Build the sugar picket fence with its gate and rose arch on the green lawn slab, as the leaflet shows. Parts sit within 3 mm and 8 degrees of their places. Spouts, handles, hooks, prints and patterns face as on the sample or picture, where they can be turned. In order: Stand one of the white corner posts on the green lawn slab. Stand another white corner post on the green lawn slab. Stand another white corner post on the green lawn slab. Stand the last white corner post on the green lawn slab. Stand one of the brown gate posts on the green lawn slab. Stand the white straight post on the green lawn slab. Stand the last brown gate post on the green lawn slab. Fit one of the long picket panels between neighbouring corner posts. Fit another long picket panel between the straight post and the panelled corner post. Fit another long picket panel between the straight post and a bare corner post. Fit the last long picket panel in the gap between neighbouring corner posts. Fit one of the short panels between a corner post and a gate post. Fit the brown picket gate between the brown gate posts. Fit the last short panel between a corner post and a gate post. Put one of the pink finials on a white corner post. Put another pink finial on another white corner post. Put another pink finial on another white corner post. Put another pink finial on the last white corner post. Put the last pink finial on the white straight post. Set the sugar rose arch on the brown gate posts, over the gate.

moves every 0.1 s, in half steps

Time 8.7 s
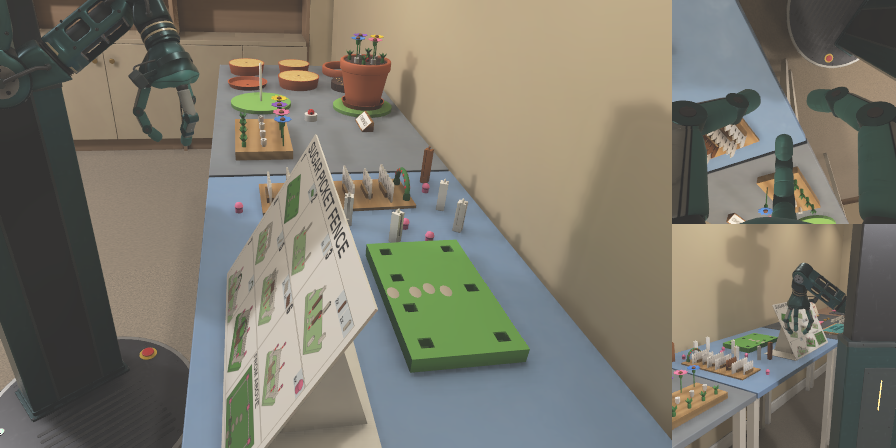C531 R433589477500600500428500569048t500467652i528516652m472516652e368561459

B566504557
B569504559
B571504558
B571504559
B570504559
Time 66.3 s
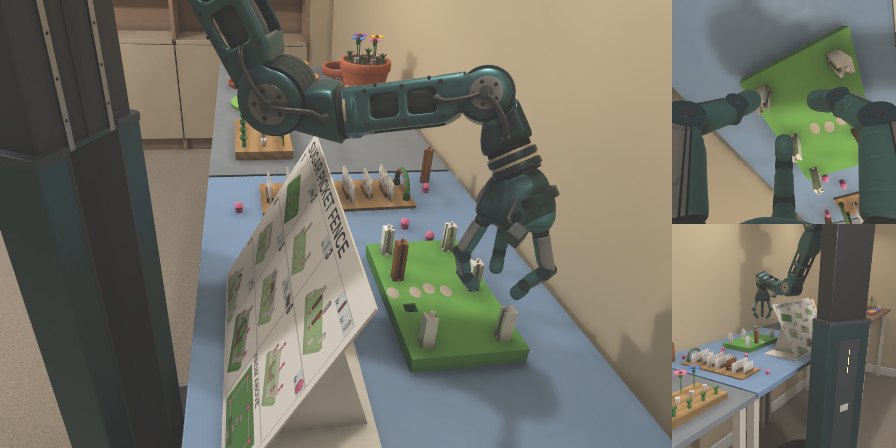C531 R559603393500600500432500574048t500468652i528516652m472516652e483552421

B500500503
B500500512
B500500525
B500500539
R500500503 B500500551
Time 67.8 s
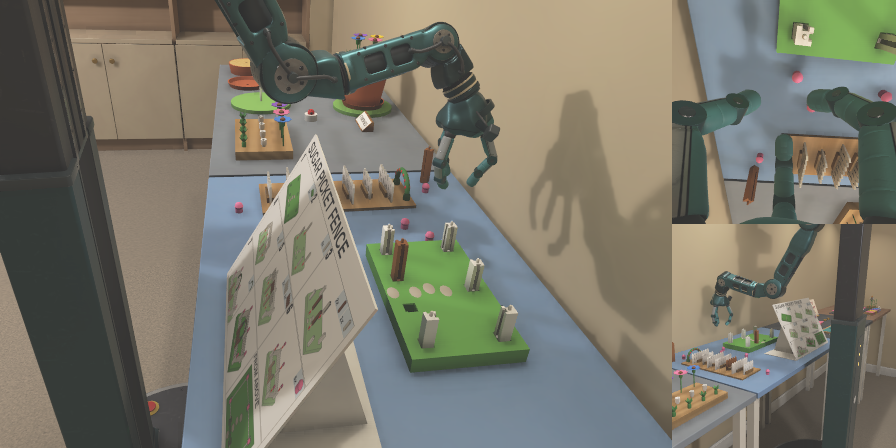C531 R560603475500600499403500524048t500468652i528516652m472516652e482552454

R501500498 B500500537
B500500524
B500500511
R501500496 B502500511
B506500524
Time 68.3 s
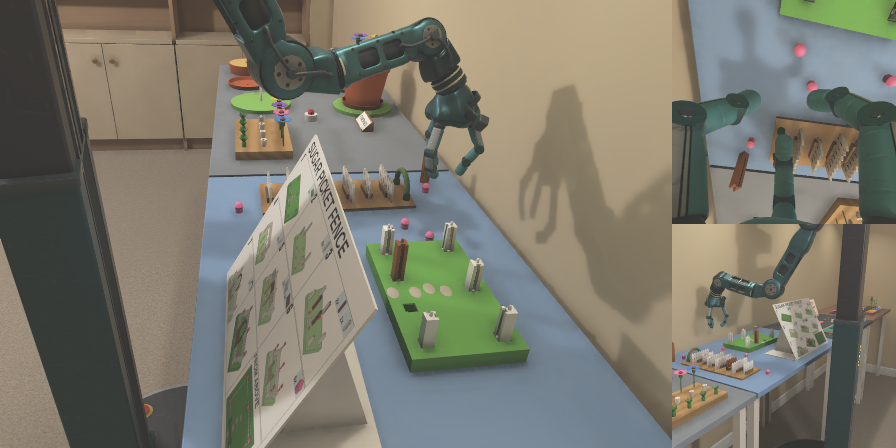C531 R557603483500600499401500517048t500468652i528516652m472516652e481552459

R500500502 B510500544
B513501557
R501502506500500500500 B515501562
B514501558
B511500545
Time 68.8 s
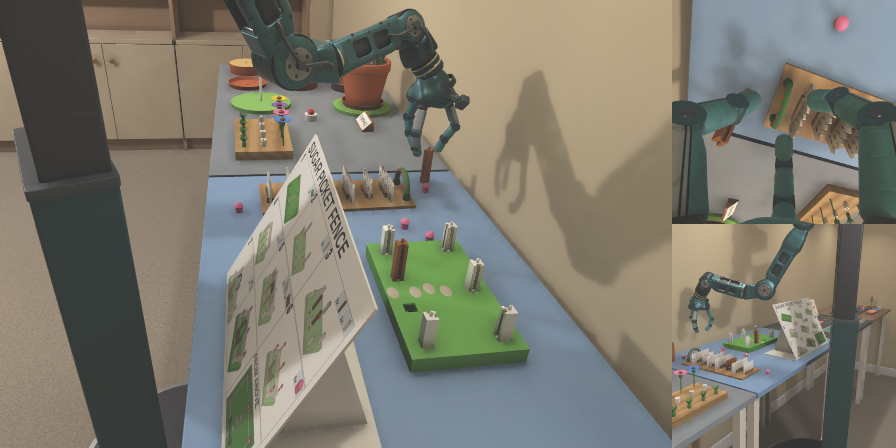C531 R552603511500600500400500498048t500468652i528516652m472516652e481552472

B506500528
hold
R501498494
hold
hold
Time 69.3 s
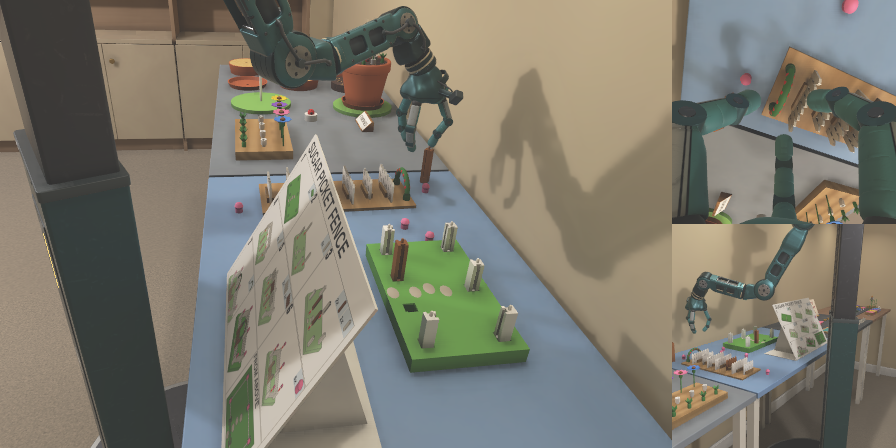C531 R549603517500600500400500493048t500468652i528516652m471516652e481552475

R502500502
hold
hold
hold
R502498504500498498500
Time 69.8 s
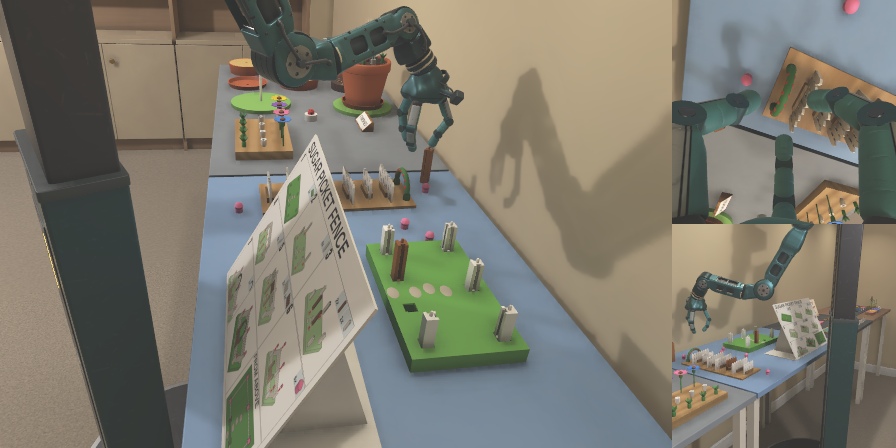C531 R550603517500600500400500493048t500468652i528516652m471516652e481552475

R505498512501494494500
R514496529501484486500
R520498546504476480500
R527506560506470474500
R530514567509466471500
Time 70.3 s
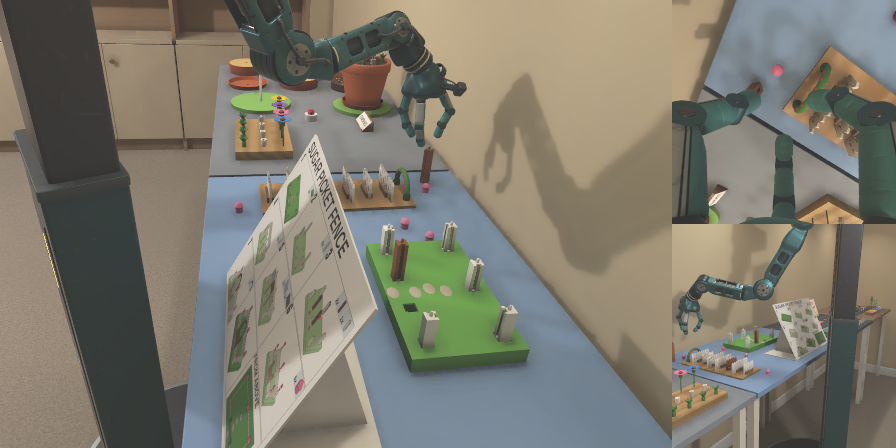C531 R554603526513599503403514478048t500468652i528516652m471516652e480552477

R532526567511464469500
R531534563511466471500
R524538550510474479500
R517534536509482485500
R509524517507490491500
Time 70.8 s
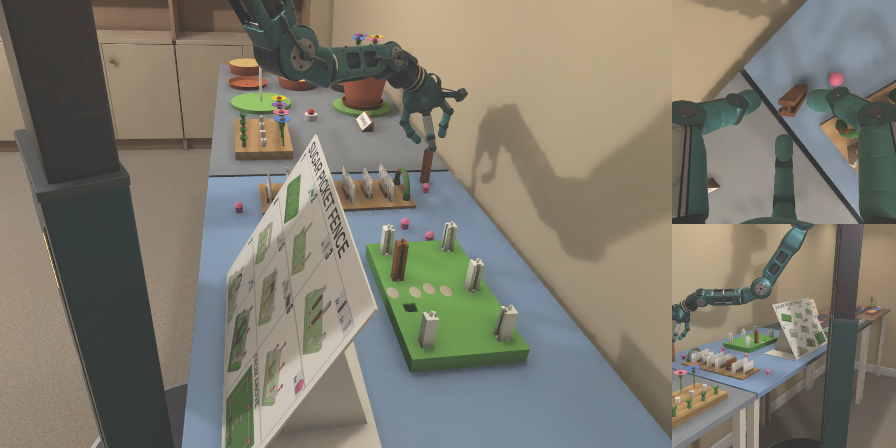C531 R562611541532593517418536456048t500468652i528516652m471516652e481550479

R503514506
hold
hold
hold
R500512500500498500500t500504500i496498500m504498500
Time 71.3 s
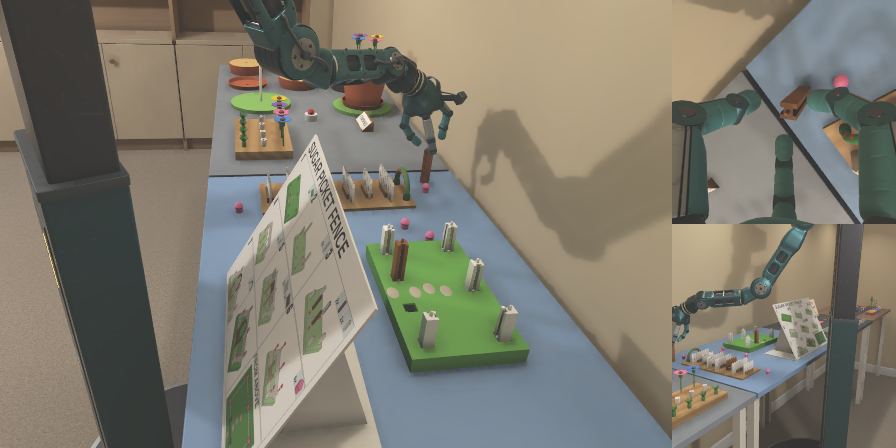C531 R562613541533593519419538455048t500468652i528516652m472516652e481550479

R500524500t500510500i491495500m509495500
R500532500t500511500i490494500m510494500
R500530500t500511500i490494500m510494500
R500522500t500501500i499499499m501499499
R500512500t500504498i494496497m506496497
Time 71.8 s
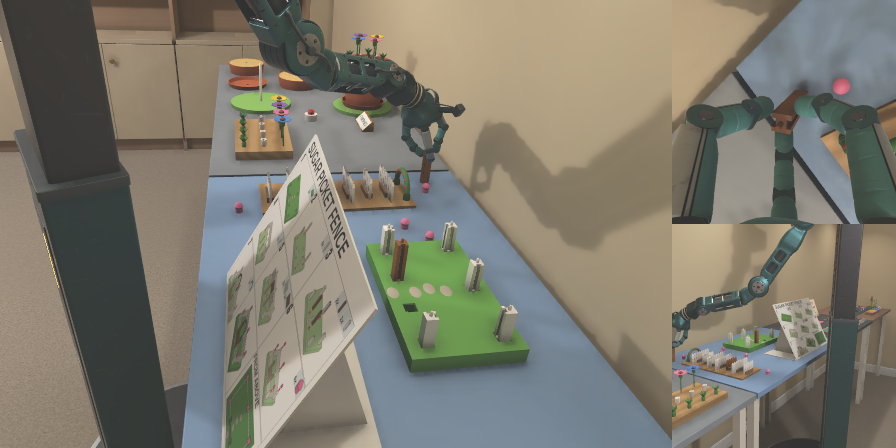C531 R562619542533593519419538455025t500479652i518510652m482510652e483549481

Rt500503500i497498500m503498500
R500502500t500503501i498499501m502499501
Rt500499500i501500500m499500500
Rt500504497i494497496m505497496
Rt500509495i489493493m511494493
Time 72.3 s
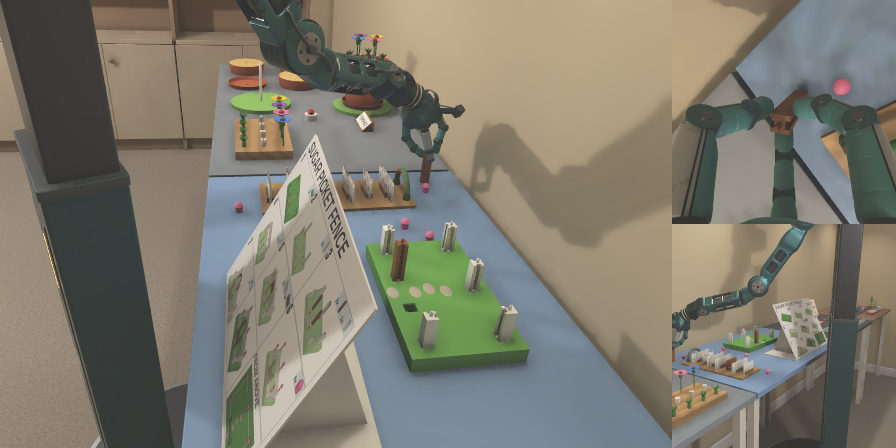C531 R562620542533593519419538455020t500481651i515509651m484509651e484548481

Ri488493494m512493494
R500494498t500509496i488493494
R501486494500502500500
R501470484500510500500t500505498i493496497m505497498
R503452468500518500500
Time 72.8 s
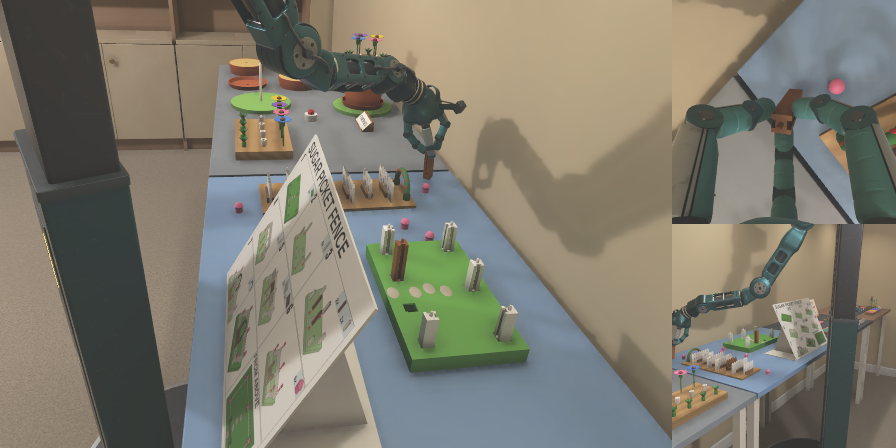C531 R562616539533593517417538458018t500482651i515509651m485508651e482550480

R503438446500528500500m506497497
R504428424498538500500i491495496m507496497
R504428406498550500500t500507498i490494495m509495496
R503436394500556500500t500508497i488493494m510494495
R499454390500560500500i488493493m511494494
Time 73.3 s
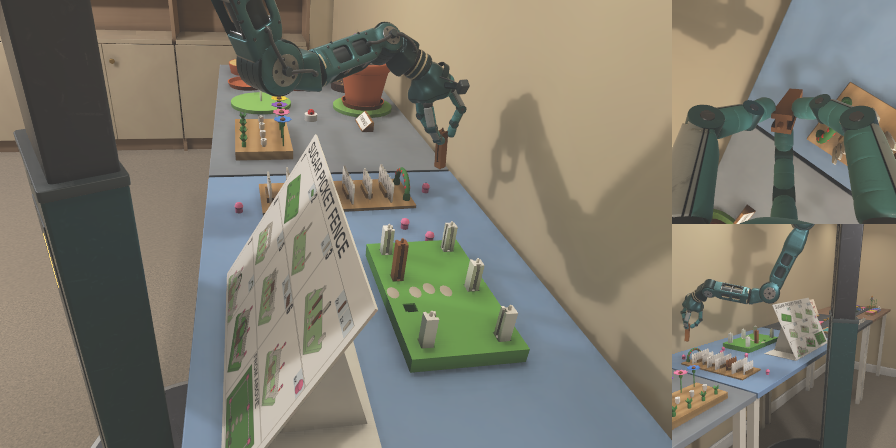C531 R563598516537593503407537494018t500482651i515509651m486508651e475555472

R497470387498562500500t500508496
R494486387498562500500
R492494387498562500500m510495495
R490500385498562500500
R488500387498562500500
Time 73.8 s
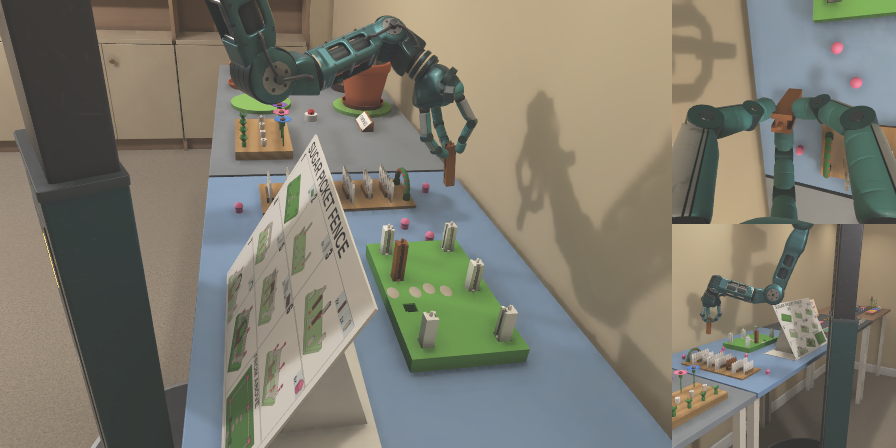C531 R560596486533593483418537543017t500482651i515509651m486508651e473557467

R483500388498564502500
R481500390498564500500
R477500390498562500500
R473500389498560500500
R471500391498560502500
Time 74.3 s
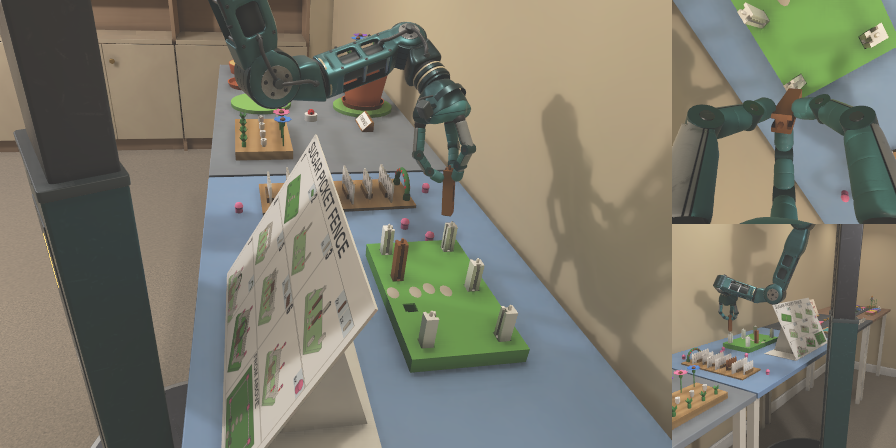C531 R554596457519593468453537580017t500482651i515509651m486508651e475557463

R469500391498562502500
R467502391498562500500
R463506392498560500500
R459516396498560500500
R456526398500558500500
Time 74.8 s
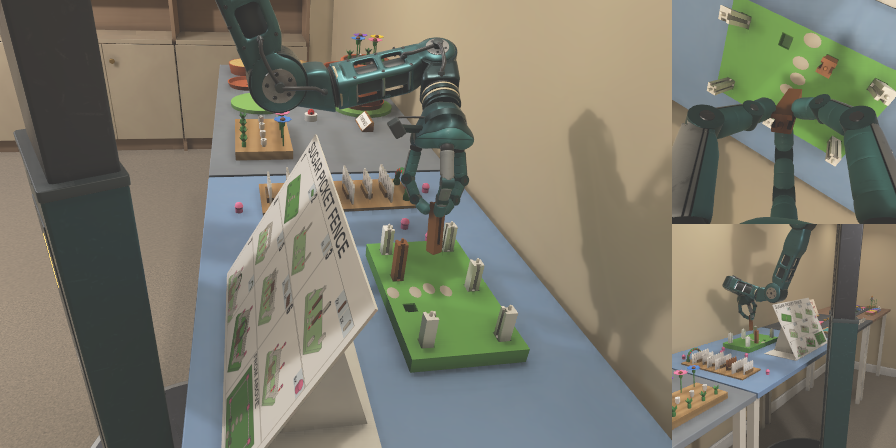C531 R544598429499593463503537593017t500482651i515509651m486508651e479556456

R460538408500552502500
R464546423498544502500
R473548443498534500500i489492493m510495495
R481542462500522500500i489492493m510495495
R490528481500512500500i489492494m510495495
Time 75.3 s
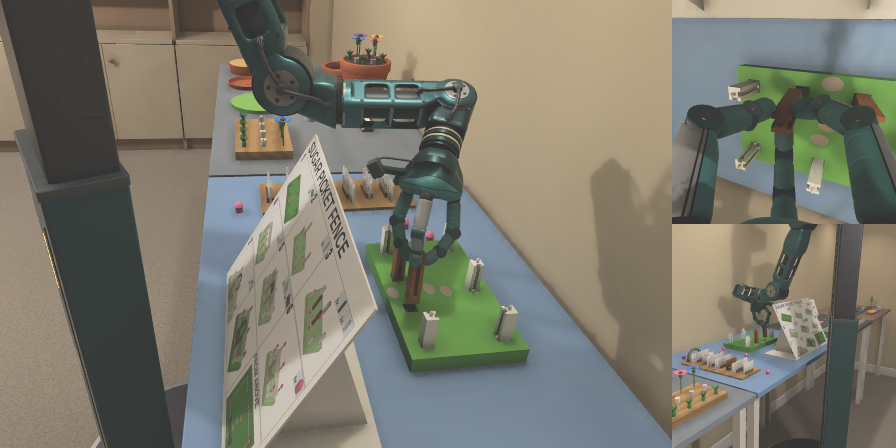C531 R536609413488593465530537588017t500482651i515509651m486508651e483555450

R497516494t500506497i491493495m508496496
Rt500505498i493494496m505498497
Ri493494496m505498497
Ri493494496m506498497
Ri493494496
R500500500i493494496
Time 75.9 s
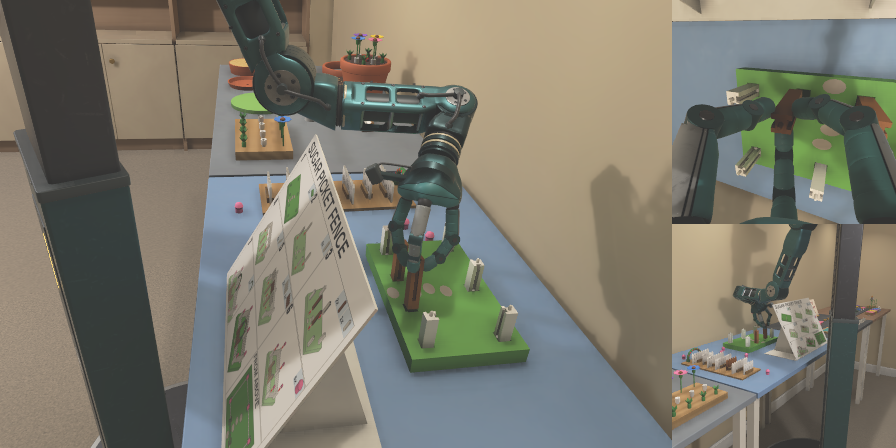C531 R535611412487593465532537587018t500482651i515509651m485509650e483555450

R502504500510500501500i493494496
R502510498518502502500i493494496
R504508496516502501500i493494496
R502508498510500501500i493494496
R500506500506500501500i493494496
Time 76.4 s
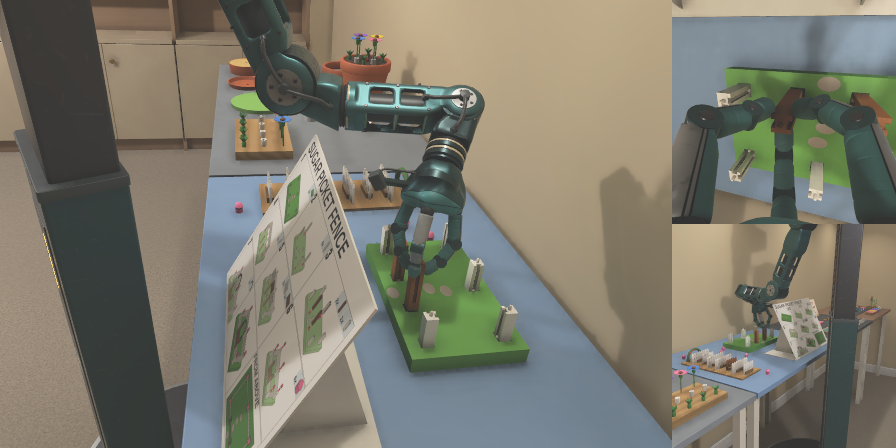C531 R536612412486596474533529590018t500482651i515509651m485509650e485554448

R498506502i493494496
R500508500i493494496
R500512500i493494496
R500514500i493494496m506497498
R500516500i493494496m506497498
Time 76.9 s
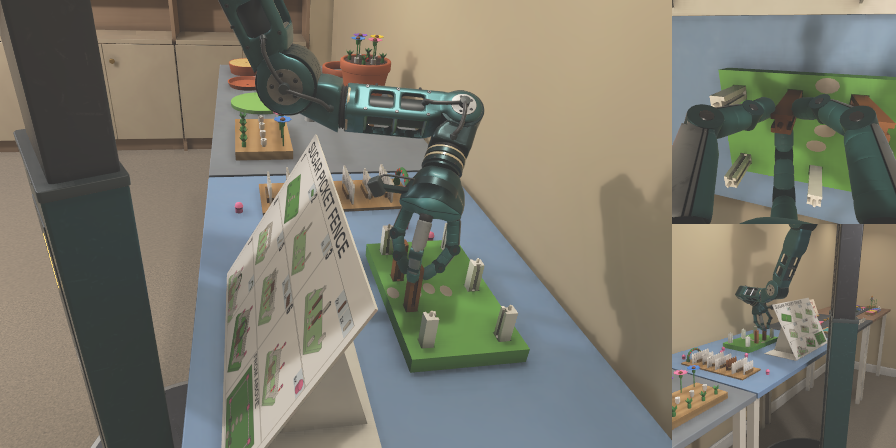C531 R536615412486596476533528590018t500482651i515509651m485508650e485554447

R500516500i493493496
R500516500t500507497i491492495m508496496
Rt500508496i490492494m509495495
R500506502t500509496i489491493m510495495
R500504500i489491494m509496496
R500500500i489491494m508496496
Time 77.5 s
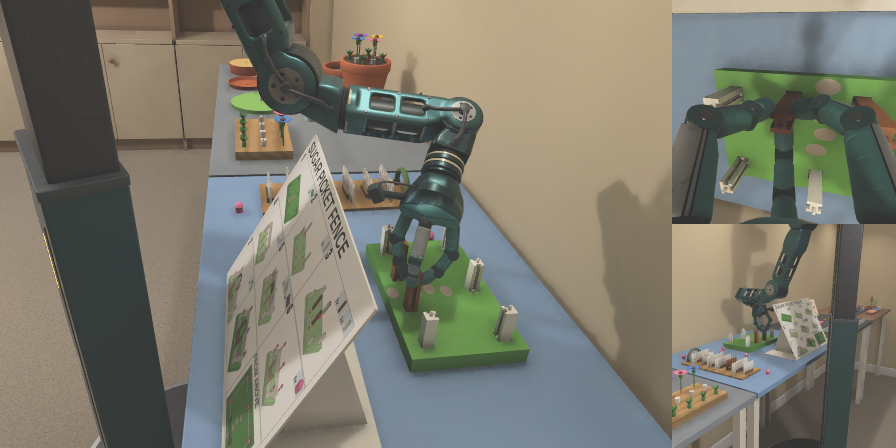C531 R536617412486596476533528590017t500482651i515508650m486508650e486554447

Ri490491494m508496496
Ri489491493
Rt501508496i491491494m507497497
Rt501509496i489491493m508496496
Rt500507497i492493495m506497497
R500500500t500502499i497498499m502499499
R498498500t500499500i501500500m499500500
Rt500499500
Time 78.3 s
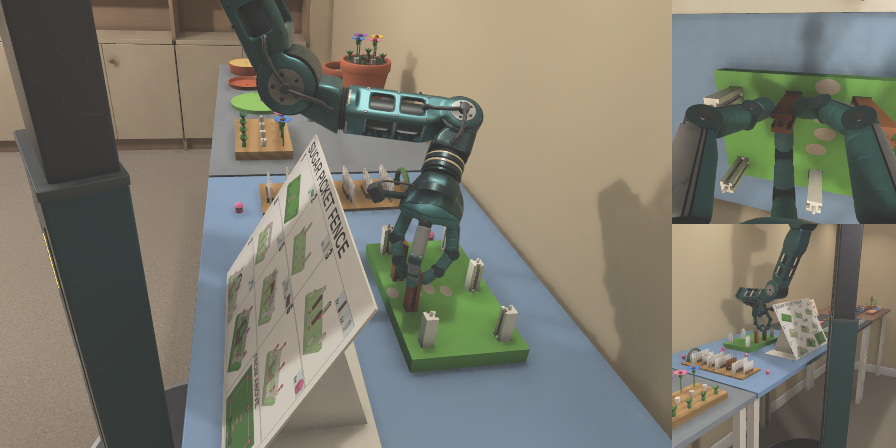C531 R536617412486596476533527590019t500481651i516509651m485508650e485554447

R500498500t500498500i501501500m499501500
R500494500t500498500i502501500m498501500
R500486500t500498500
R500472502
R499462506500498500500t500498501i502501501m497502501
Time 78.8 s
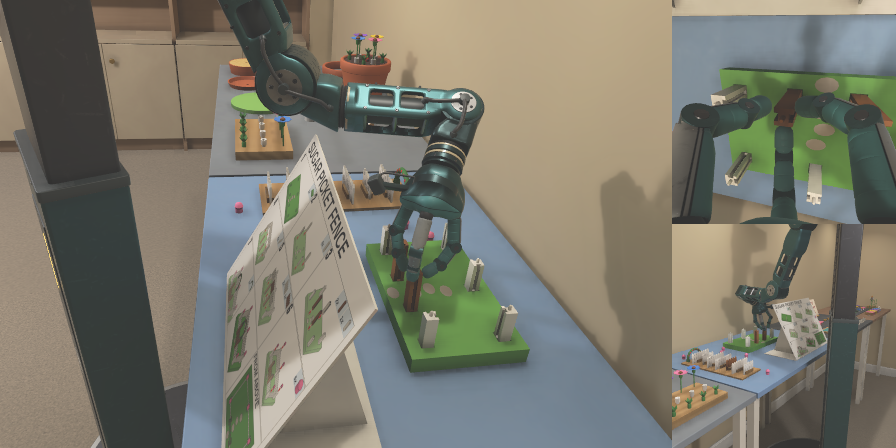C531 R536613413486596476532527591025t500478651i518510651m483510650e485554448

R496462520500490500500t500497501i503502501m496502502
R489468537502480500500
R483480563504468498500i503502501m497502501
R477492584506456499500t500499500
R471500600508446499500
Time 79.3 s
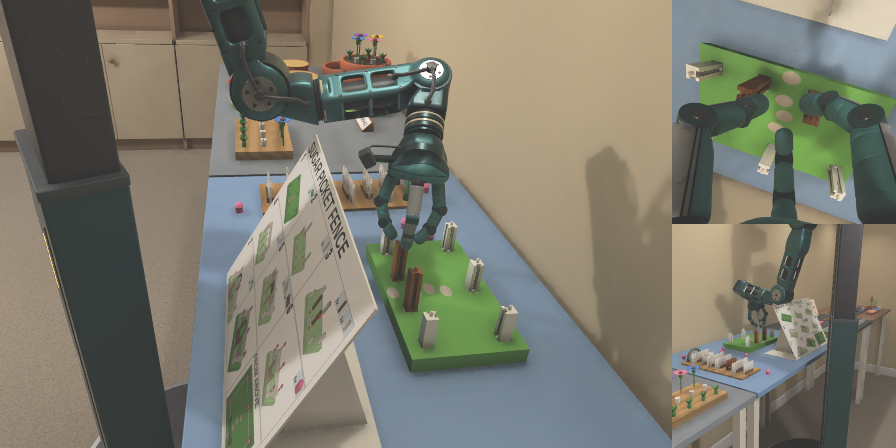C531 R533607425492597476512525596032t500475652i521512652m479512652e474558452

R467500608508442499500
R458500611508440499500
R454502611510438501500
R453502608510436503500
R449500608510436503500
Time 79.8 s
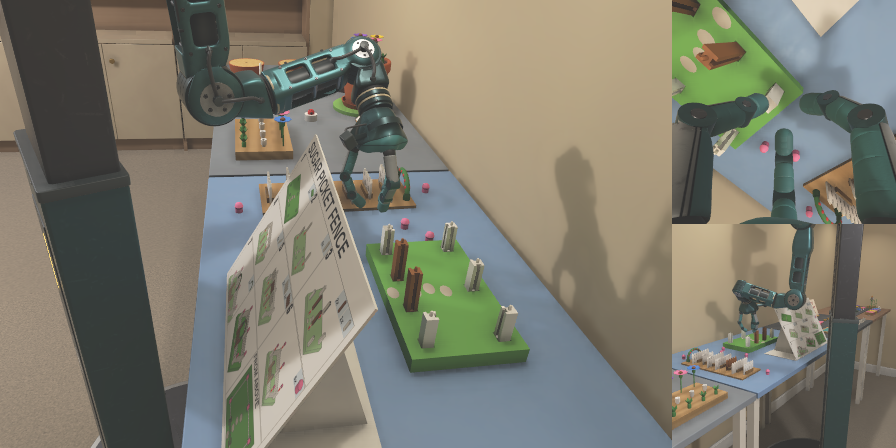C531 R521607457505598483453518587033t500475652i522513652m478512652e454562452

R445500606510436505500
R441502601510438505500
R439502601509438507500
R435502599509436507500
R432502597507436509500
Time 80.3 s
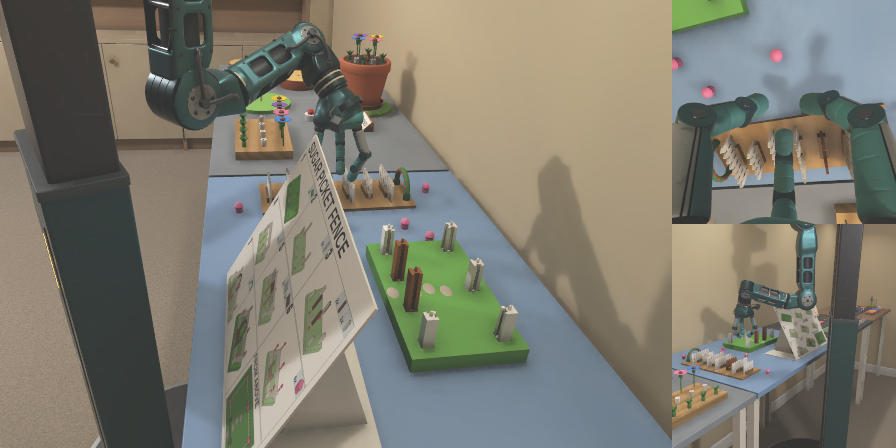C531 R507607481508599492416511553033t500475652i522513652m478512652e445561445

R426504594507438509500
R422512592505438508500
R422522588505440508500
R427536580503444510500
R434546569503452508500
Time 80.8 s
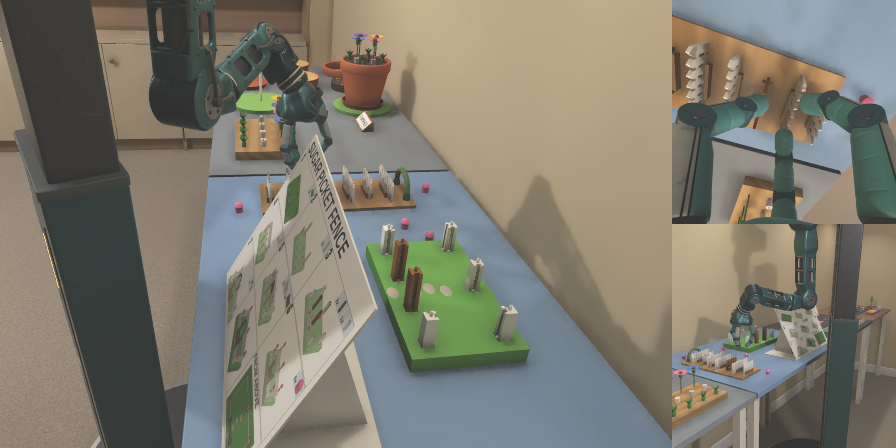C531 R486613505503600498400503497033t500475652i522513652m478513652e447561443

R448550550503464506500
R463546535503476506500
R482532519502486504500
R493520507
hold
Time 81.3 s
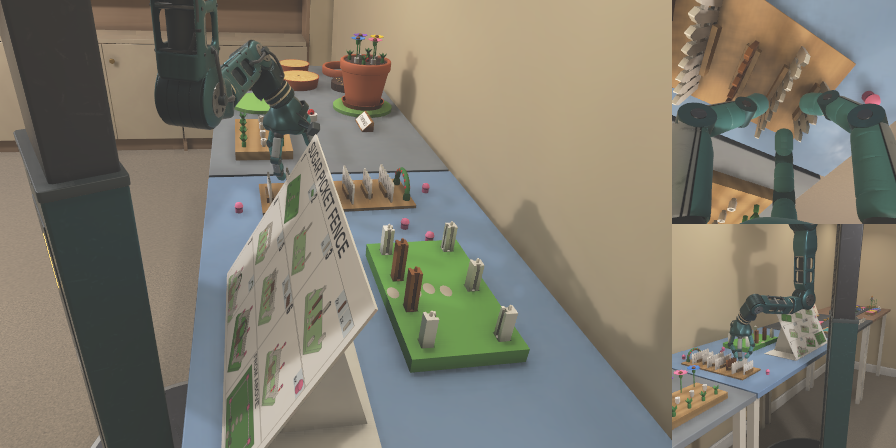C531 R479621512500600499402500481033t500475652i522513652m478513652e448561444

hold
hold
R502510500t500502500i498499500m502499500
R502520500t500504500i496497500m504498500
R502524500t500504500
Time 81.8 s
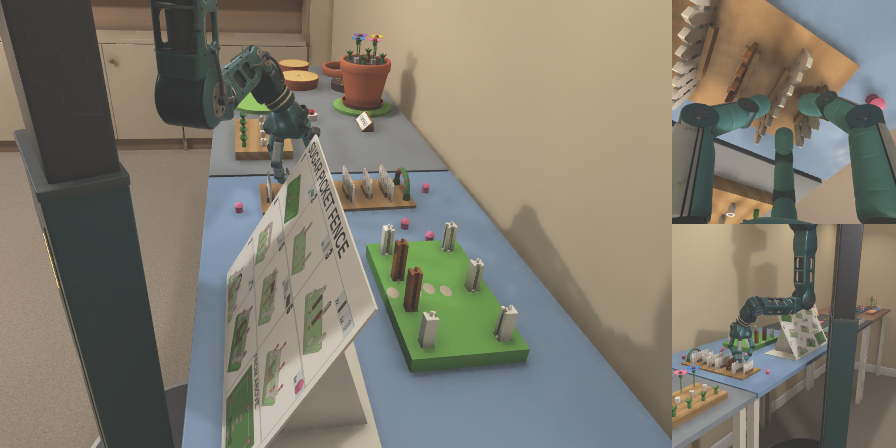C531 R479623512500600500402500481030t500477652i520512653m480512652e448562444

R502524500t500504500i495497500m504498500
R500518500t500504500i495497500m504498500
R500510500t500504500m504498500
Rt500504500i495497500m504498500
Rt500504500i495497500m504498500
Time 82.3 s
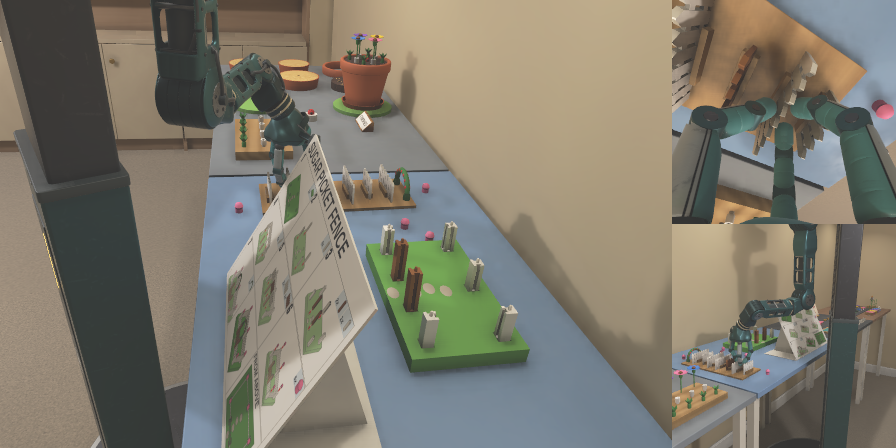C531 R479627512500600500402500481015t500484652i513508653m486508652e448562444

Rt500504500i495497500m504498500
Rt500504500m504498500
R500494500t500501500i498499499m501500500
R500484500t500506497i491495495m508496496
R504466496500504500500t500511494i484491490m514492491
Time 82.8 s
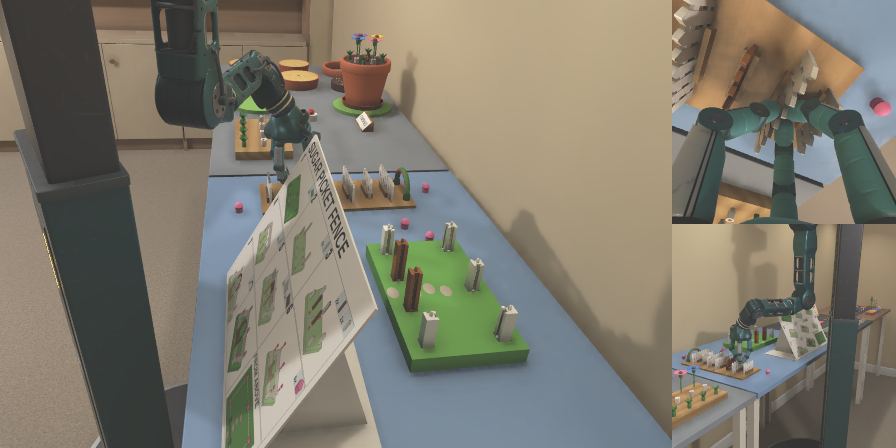C531 R479625512500600500402500481005t500487652i508504652m491505651e448562444

R513450489500510500500t500515492i482489488m517490488
R528436474500520500500t500515492m514492491
R544430460500530500500t500516491
R563436445500544500500m513492492
R578448434500554500500i485490489
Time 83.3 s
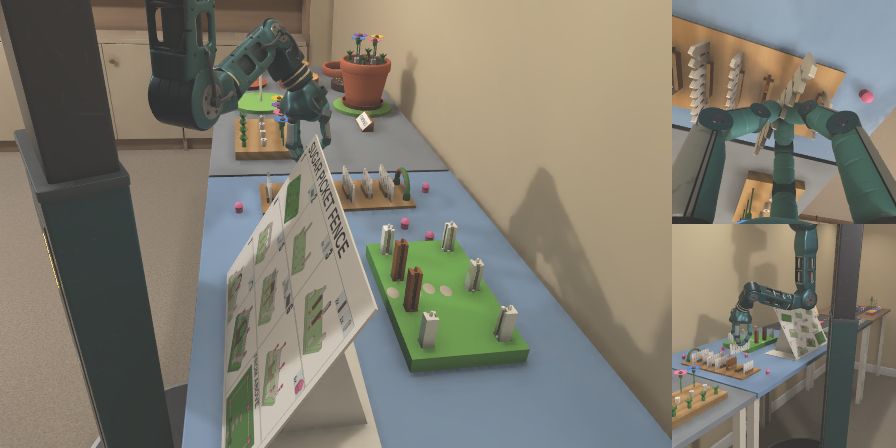C531 R490609502500600501400500509001t500488652i506503651m494504650e447561443

R586466427498562500500i485490489
R591484421498564500500i485490490m512492492
R595496420498566500500i485490490m512492492
R595500420498566500500i486490490m512492492
R595500422498566498500t500515492i486490490m511492492
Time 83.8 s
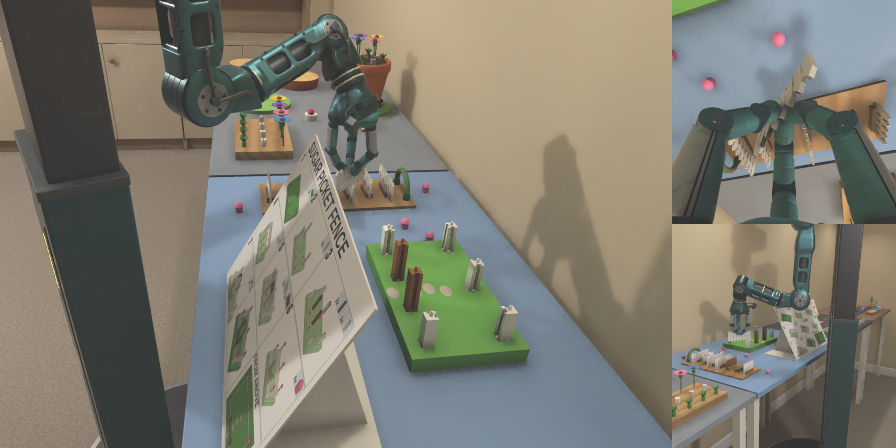C531 R514605481499600501422498562001t500488652i506503651m494504650e450562450

R595500420498566498500i486490490m511492492
R593502420496566500500i487490490m511492492
R593502422496564500500i487490491m511491493
R584500429498558498500i487489491m510491493
R573500438498552498500i488489491m510491493
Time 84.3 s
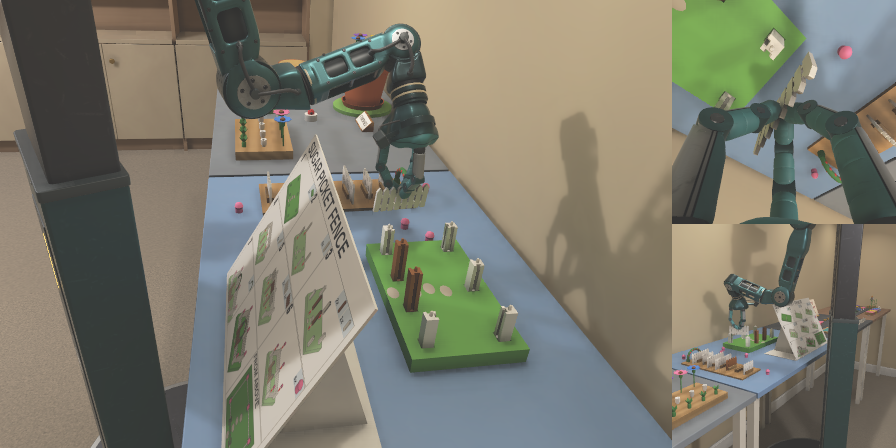C531 R537606462499600501467499594001t500488652i506503651m493504650e468560457

R556502453498540500500i488489490m510491492
R539504467498526500500t500514493i488489491m509491493
R519504484498514498500i489489491m509491493
R506502495t500514492i489489491m509491493
Ri489489491m508491493
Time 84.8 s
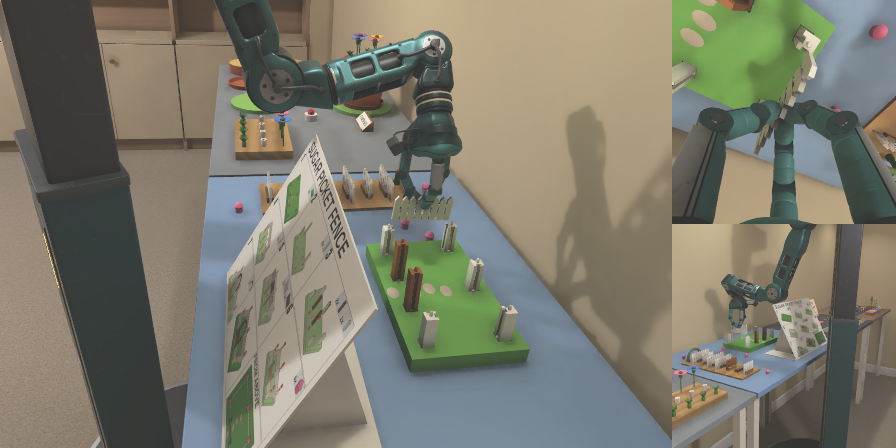C531 R544606455500600500484500599001t500488652i506503651m493504650e478557457

R500500500500500500500i490489492m508491494
Rt500513493i490489492m508491494
Rt500514493i490489492m508491494
R500502502t500515492i490489492m508491494
R500506502496500498500i490488492m508491494
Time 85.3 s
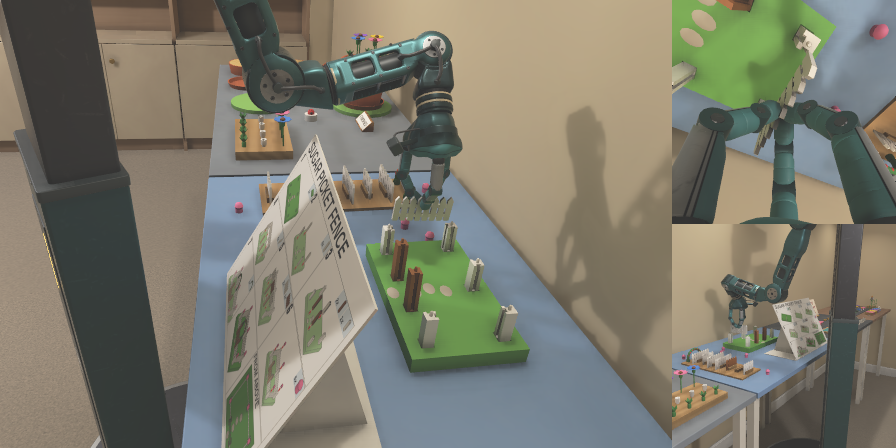C531 R544607455500600500484500599001t500488652i506503651m493504650e478557457

R500512500494500496500t500514492i490489492m508491494
R498512500494500496500i491489492m507491494
R500508500496500498500i491489492m507491494
R500508500i491489492m507491494
R500508500t500515492i491488492m507491494
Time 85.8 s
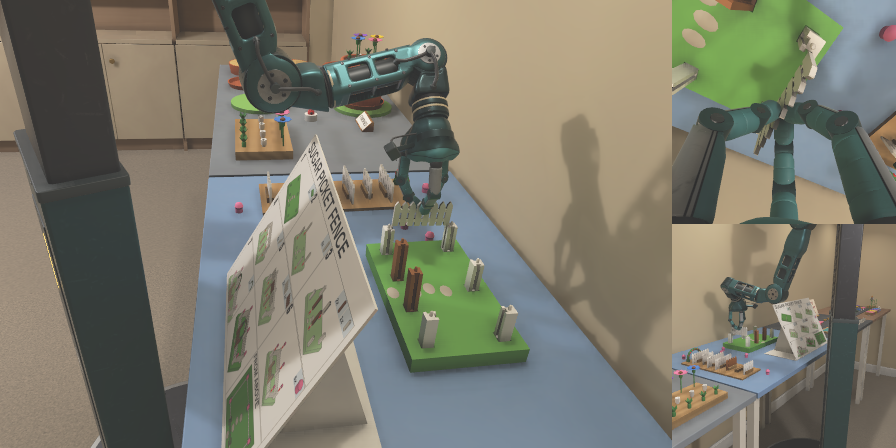C531 R544609455502600496484504599001t500488652i506504651m493504650e476557458

R500506500t500515491i490488492m507490494
R502504500i490488492m507490494
R502506500500502498500i490488492m507490494
R500510500i490487492m507490494
R498516500500500496500t500516491i490487491m508489493
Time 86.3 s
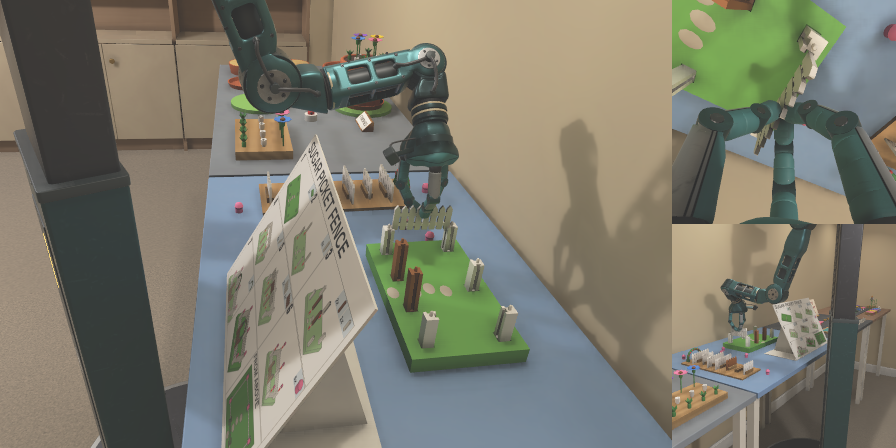C531 R544611455503600496485504599001t500488651i506504651m493504650e476557458

R496524500501498494500i489487491m508489493
R496530500i489487491m508489493
R498532500500500498500i490487491m508489493
R500532500i490487491m508489493
R500530500i490487491m507489494
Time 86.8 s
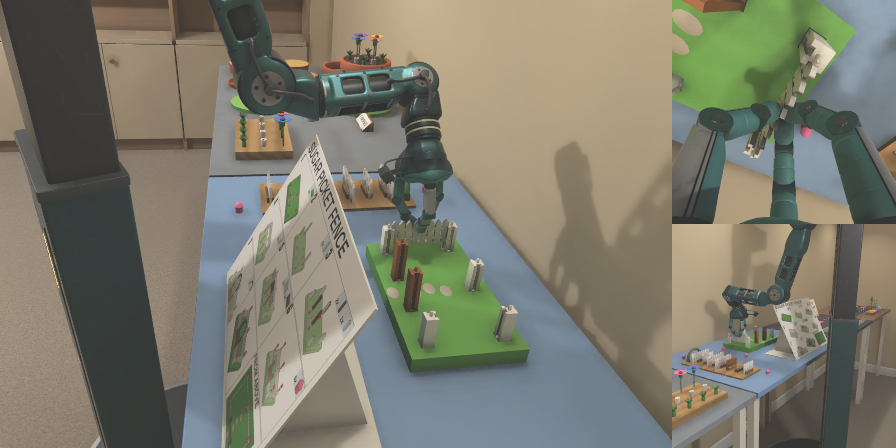C531 R544620455506600497484504599001t500488651i506504651m493504650e474558457

R502522500i490486491m507489494
R502516500i490486491m507489493
R500512500i490486491m507489493
Ri490486492m507489494
R500504500i490486491m507489494
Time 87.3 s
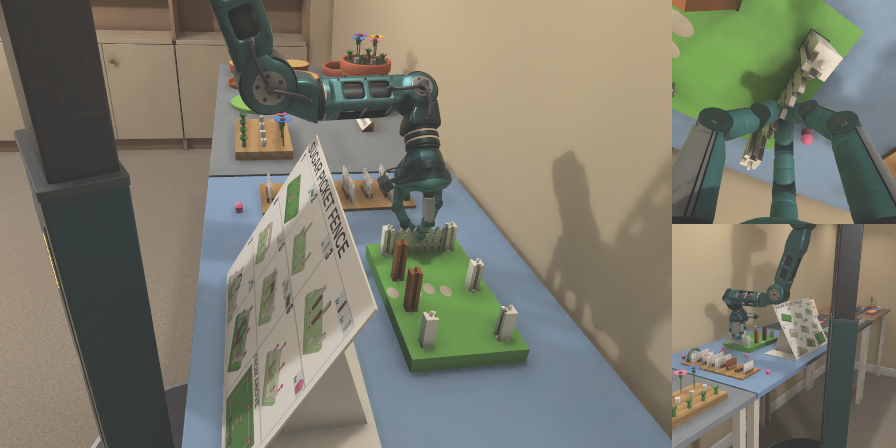C531 R544623455506600497484504599001t500488651i506504651m493504650e475558457

Rt500517490i490486491m507489494
Ri490486491m507489494
Ri490486491m507489494
Rt500513493i491491494m506493496
R500502500t500504498i497496498m502497499
Rt500499500i501500500m499500500
Rt500499500i501501500m499501500
R500502500t500499500i502501500m498501500
R500496500t500498500i502501500m498501500
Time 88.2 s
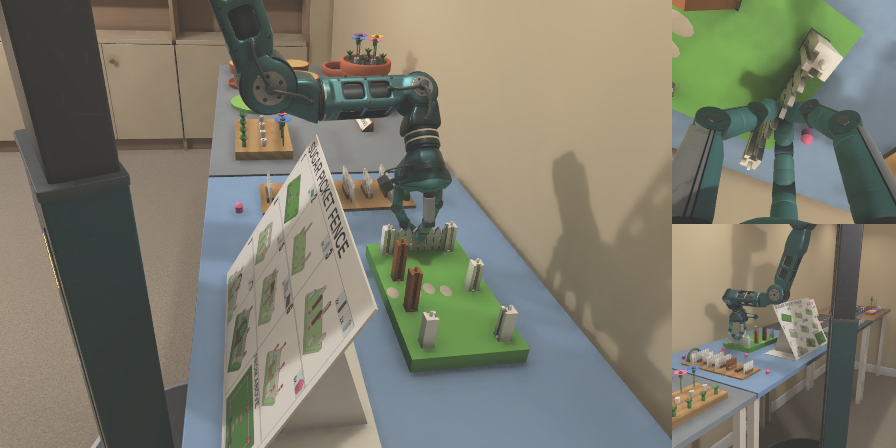C531 R544623455506600497484504599005t500486652i508504651m492505650e475558457

R500488500t500495499i507504500m494503500
R498474504t500487499i514508500m488507501
R495466510500498500500t500490501i512507501m489507502
R488466523500494500500t500495501
R481474540502488502500m496502501
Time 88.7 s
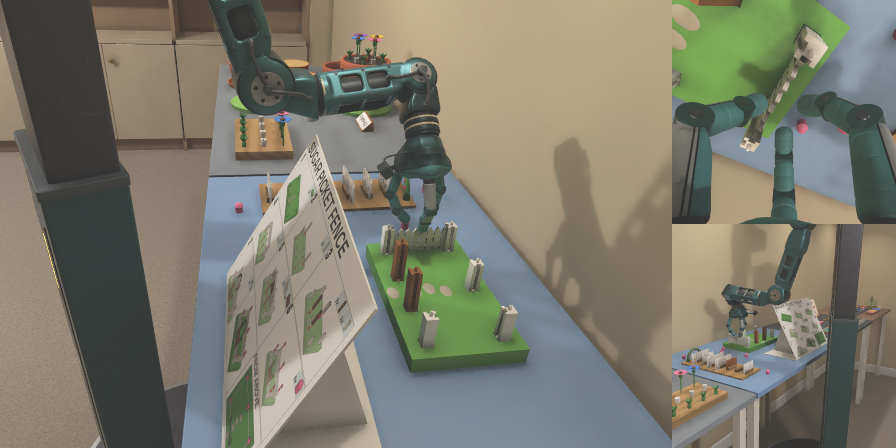C531 R543617457506600497483504599030t500474652i520511652m481511651e473558457

R468486566502484502500
R461496585502480504500
R453500600502476504500
R451500608502472504500
R448500612502470504500
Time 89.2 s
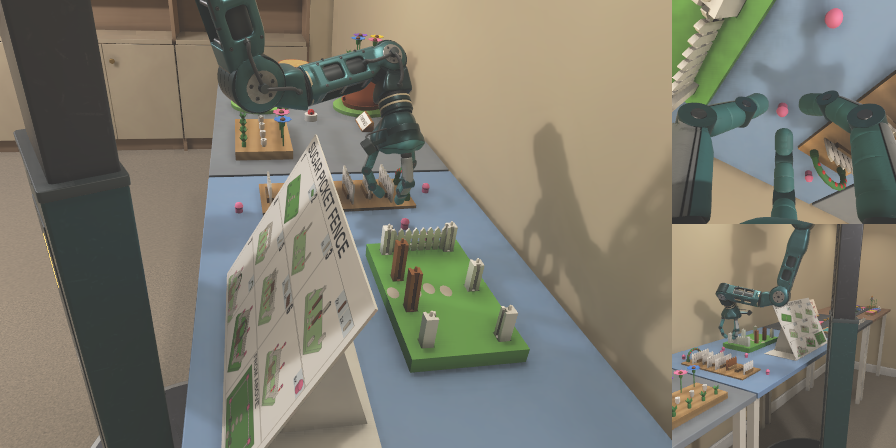C531 R532615480504600498464503593033t500475652i521512652m479512652e468559462

R448500612502472504500m499500500
R449500610502472504500
R451502608502474504500
R456510599502476504500
R461520585502478504500
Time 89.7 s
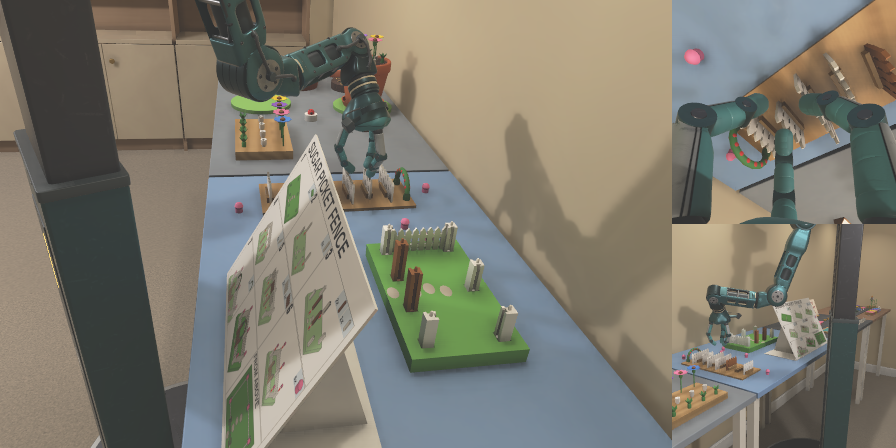C531 R519615508501600499442501581033t500475652i521512652m478513652e467557472

R471526562502484502500
R480526542502490502500
R488522521502494502500
R497514508
R500506500
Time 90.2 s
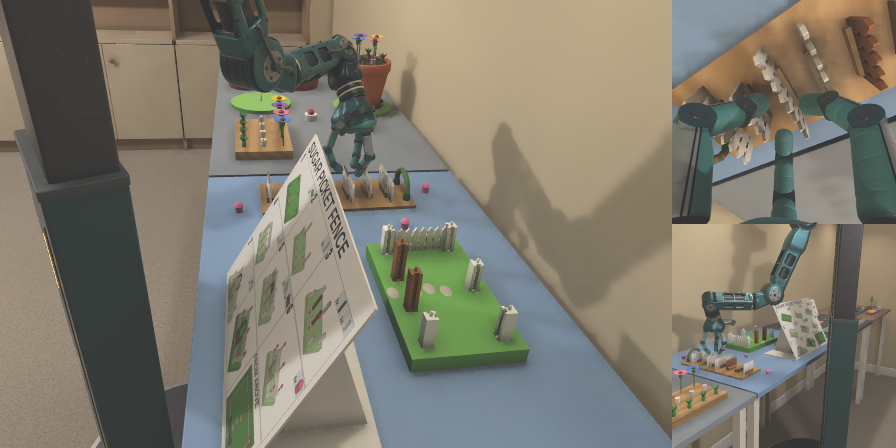C531 R514621518500600500435500576033t500475652i521512652m478513652e467556477

hold
hold
R500510500t500505500i496498500m504498500
R500520500500500498500
R500524500
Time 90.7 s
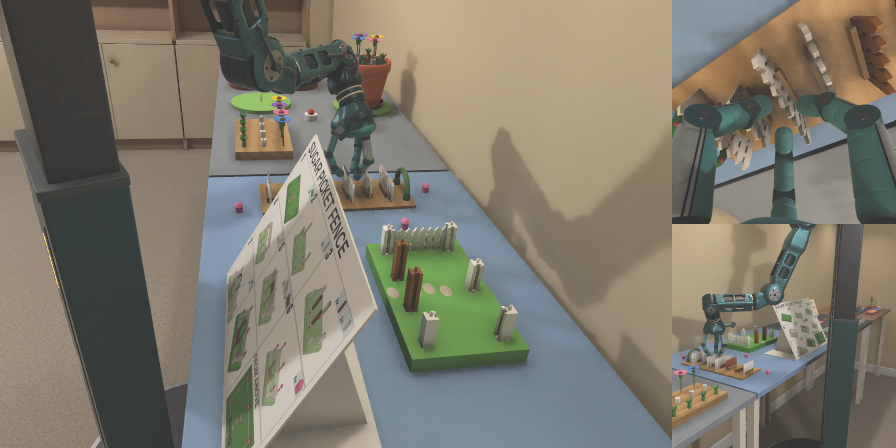C531 R514623519500600500435500576027t500479652i519511652m480511652e467555477

R500522500t500505500i496498500m504498500
R500516500i496498500m504498500
R500510500t500505500i496498500m504498500
Rt500505500i496498500m504498500
Rt500505500i496498500m504498500
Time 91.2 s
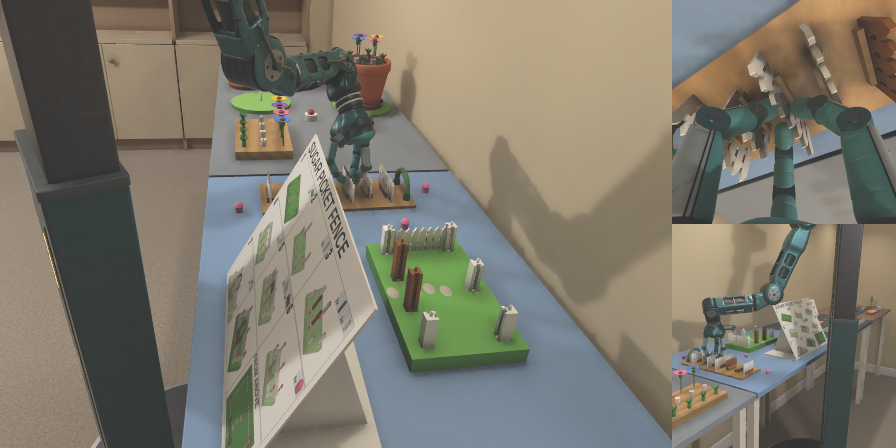C531 R514627518500600500435500576014t500486652i513508652m486508652e467555478

Rt500505500i496498500m504498500
Rt500503500i496498500m504498500
R500494500t500503499i496498498m504498498
R500486498t500508495i489494493m510494493
R502472496t500513492i483490488m515491489
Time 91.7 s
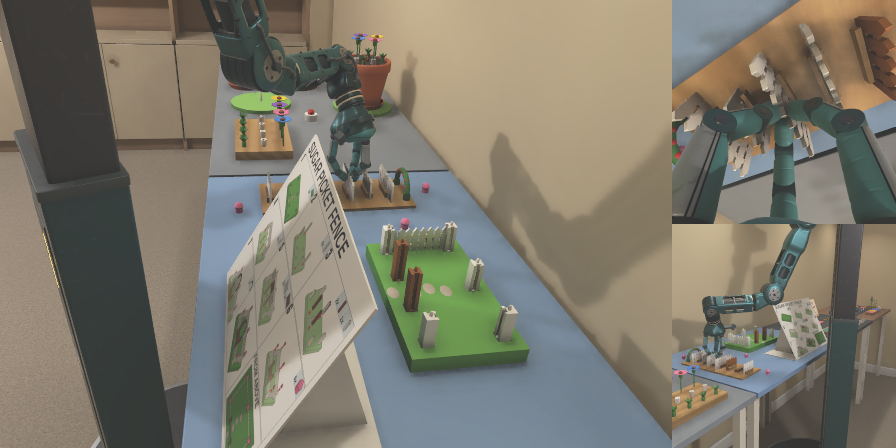C531 R514626518500600500435500576005t500490652i511506652m491505651e467555477

R507456491t500511494i485491491m512493493
R516442475t500511494i483490489m513492492
R526434458t500511493i482490488m514492491
R537436439
R547444424
